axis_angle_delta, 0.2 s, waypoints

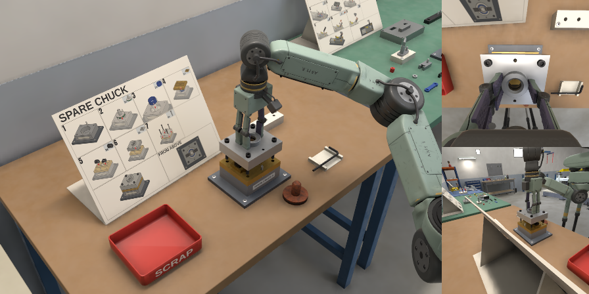R 747 51 154, 0 0 -100, 1 -100 0, 48. Base. Camera 81 730 880, 59 -51 -63, -66 -75 -1

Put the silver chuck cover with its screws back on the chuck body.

position: 0.0 0.0 -0.2; gripper: 3.8
base: 0.0 0.0 0.0
